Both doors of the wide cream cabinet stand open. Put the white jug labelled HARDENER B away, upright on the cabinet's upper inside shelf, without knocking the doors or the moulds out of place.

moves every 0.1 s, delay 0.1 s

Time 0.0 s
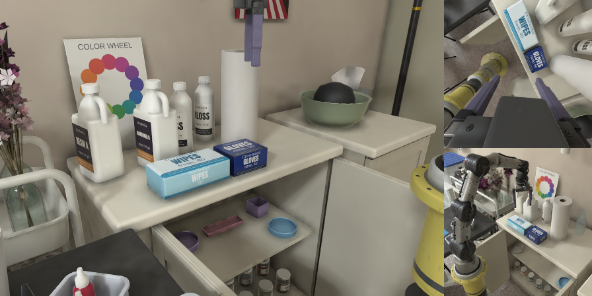C522 R517522432500600500491500600080e564436381

hold
R499501500501501501500
R498502499502502502500
R496503499504504504500
R494504499506506507500
R491505499508508509500
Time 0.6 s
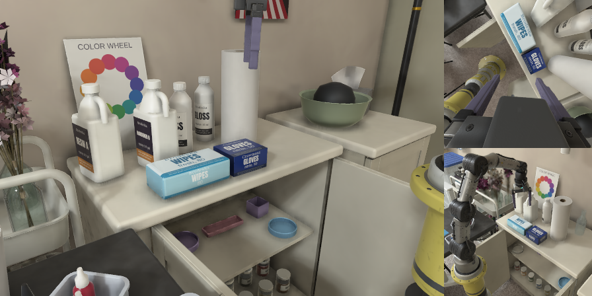C522 R515523431495600505496495600080e565435380

R489506500508509511500
R488507501508510512500
R487507501508510513500
R486507501508509514500
R486506502508508514500
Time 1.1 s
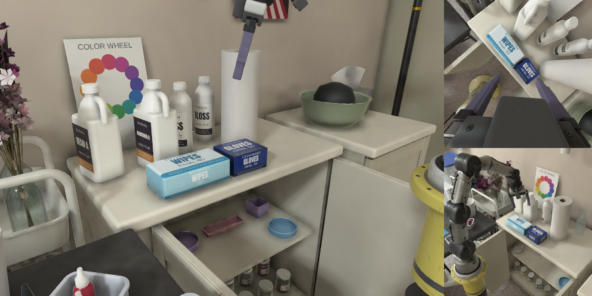C522 R508527432474594524518480596080e571433373

R485506502507508514500
R485506503507508515500
R485506503506507515500
R484505503506506515500
R484505504506506516500
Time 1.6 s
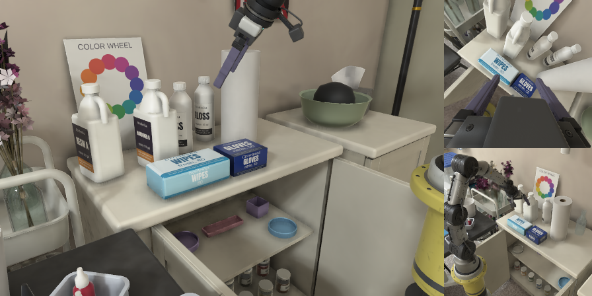C522 R501530433456581538536476590080e571433371

R484505504505506517500
R483504505505505517500
R482504505505504517500
R482505505505504517500
R482505505505503517500
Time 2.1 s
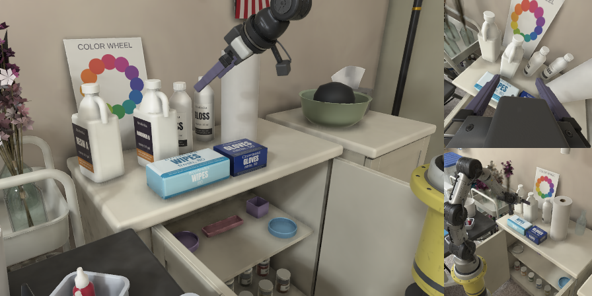C522 R491533436437558552552483583080e565439375

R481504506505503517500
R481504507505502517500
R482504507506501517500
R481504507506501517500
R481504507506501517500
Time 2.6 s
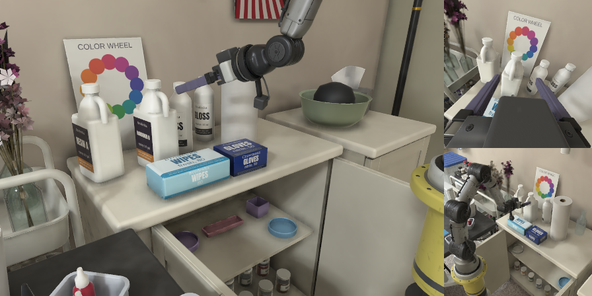C522 R482535439426533558559491580080e556448381

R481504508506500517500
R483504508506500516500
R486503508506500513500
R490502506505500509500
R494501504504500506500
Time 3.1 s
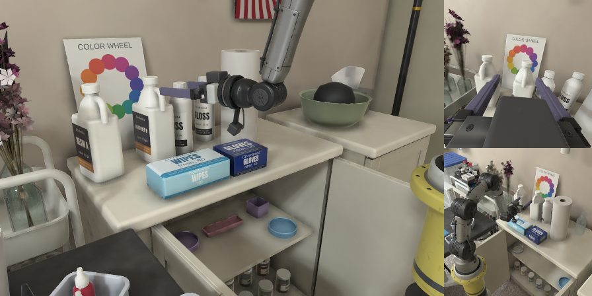C522 R472537443420504560560500580080e542467390

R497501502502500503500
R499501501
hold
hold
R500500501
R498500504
